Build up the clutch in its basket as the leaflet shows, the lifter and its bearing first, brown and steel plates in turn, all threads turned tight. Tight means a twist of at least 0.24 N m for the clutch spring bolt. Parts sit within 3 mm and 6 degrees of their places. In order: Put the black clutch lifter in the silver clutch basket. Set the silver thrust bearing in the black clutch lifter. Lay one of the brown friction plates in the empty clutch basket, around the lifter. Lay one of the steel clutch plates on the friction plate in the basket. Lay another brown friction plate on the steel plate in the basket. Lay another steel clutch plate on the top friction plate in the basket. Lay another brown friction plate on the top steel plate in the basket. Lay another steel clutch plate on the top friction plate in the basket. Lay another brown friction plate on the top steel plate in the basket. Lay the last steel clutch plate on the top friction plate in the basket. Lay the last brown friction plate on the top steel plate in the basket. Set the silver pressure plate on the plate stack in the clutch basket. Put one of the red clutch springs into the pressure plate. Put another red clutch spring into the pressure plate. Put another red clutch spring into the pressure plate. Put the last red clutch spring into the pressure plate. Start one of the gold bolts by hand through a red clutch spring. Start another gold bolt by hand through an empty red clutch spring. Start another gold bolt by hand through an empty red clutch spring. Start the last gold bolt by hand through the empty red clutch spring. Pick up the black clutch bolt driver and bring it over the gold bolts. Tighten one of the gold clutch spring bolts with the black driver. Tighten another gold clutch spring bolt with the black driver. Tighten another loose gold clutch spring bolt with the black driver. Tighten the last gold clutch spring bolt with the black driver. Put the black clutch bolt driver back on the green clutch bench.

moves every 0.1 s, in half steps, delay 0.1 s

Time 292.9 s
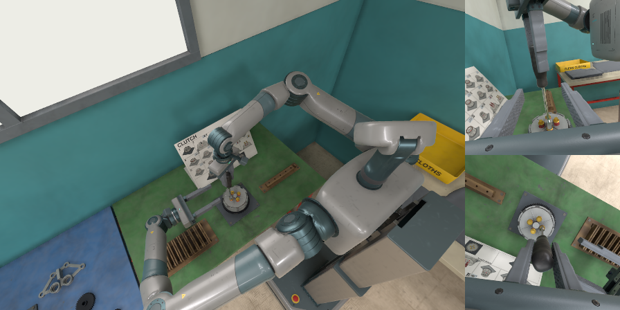C554 R482703365500600500439500420033e552627415 L468710355584503554554500416070e445677247

hold
hold
R504498499500516500500
R504498499500532500500
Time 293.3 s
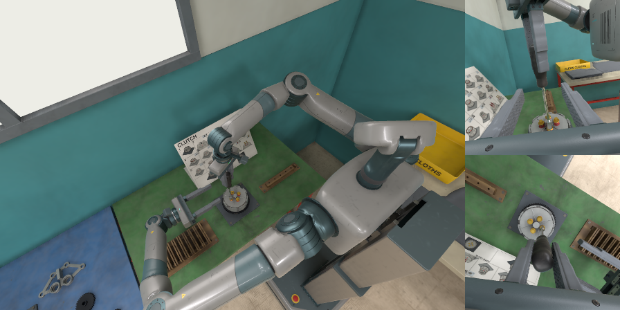C554 R482703365500600499443499418033e551627415 L468710355584503554554500416070e445677247

R504498499500546500500
R504498499500548500500
R503498500500538500500
hold
